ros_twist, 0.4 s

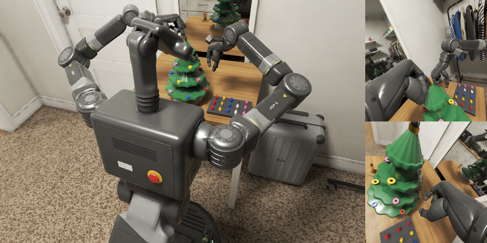R 553 -12 973, -12 11 -99, 69 72 0, 14, tips 15 26 124, 16 67 126, 6 44 72, -10 41 65, -21 39 59. L 509 100 1118, 10 -58 -81, -69 55 -48, 0, tips 21 -44 80, 17 -50 125, 6 -44 74, -10 -40 66, -22 -39 60. Base. Camera -377 -325 1596, 63 33 -70, 40 -91 -7

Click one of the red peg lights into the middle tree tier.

right_twist: {linear: {x: -0.051, y: -0.074, z: -0.193}, angular: {x: 0.02, y: 0.02, z: 0.14}}
right_gripper: {position: 0.014}
right_thumb: {thumb_x: 0.000, thumb_y: 0.000, thumb_z: 0.000}
right_index: {index_x: 0.000, index_y: 0.000, index_z: 0.000}
right_middle: {middle_x: 0.000, middle_y: 0.001, middle_z: 0.002}
right_ring: {ring_x: 0.000, ring_y: 0.000, ring_z: 0.000}
right_little: {little_x: 0.000, little_y: 0.000, little_z: 0.000}
left_twist: {linear: {x: 0.000, y: -0.001, z: 0.000}, angular: {x: 0.00, y: 0.00, z: 0.00}}
left_gripper: {position: 0.000}
left_thumb: {thumb_x: 0.000, thumb_y: 0.000, thumb_z: 0.000}
left_index: {index_x: 0.000, index_y: 0.000, index_z: 0.000}
left_middle: {middle_x: 0.000, middle_y: 0.000, middle_z: 0.000}
left_ring: {ring_x: 0.000, ring_y: 0.000, ring_z: 0.000}
left_little: {little_x: 0.000, little_y: 0.000, little_z: 0.000}
cmd_vel: {linear: {x: 0.000, y: 0.000}, angular: {z: 0.000}}
